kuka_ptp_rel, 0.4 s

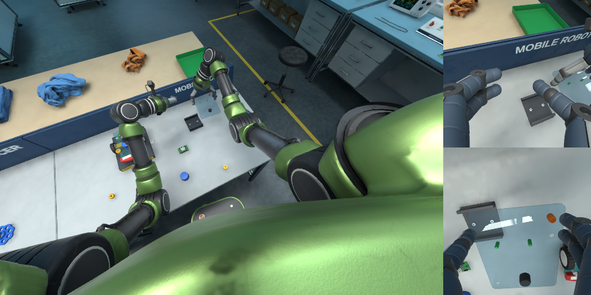R joints -2 43 67 42 -105 102, 699 -124 994, 0 0 -100, 6 -100 0, 107, tips 0 -63 146, 12 61 147, -12 62 147. L joints -6 15 117 47 -85 77, 654 63 1111, 78 -21 -58, -26 -97 0, 40, tips 0 29 145, 12 -28 147, -12 -28 146. Torso joints 649. Base. Camera 95 -18 1633, 40 -14 -90, -33 -94 0

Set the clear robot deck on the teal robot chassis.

R: PTP_REL {A1 -0.17, A2 0.29, A3 -0.64, A4 -0.16, A5 0.29, A6 -0.08}
R: GRIP(92.3)
L: PTP_REL {A1 0.29, A2 0.11, A3 -0.36, A4 0.28, A5 0.02, A6 -0.23}
L: GRIP(40.2)
SET_base({forward -54.4, left -98.2, turn_left -0.13})
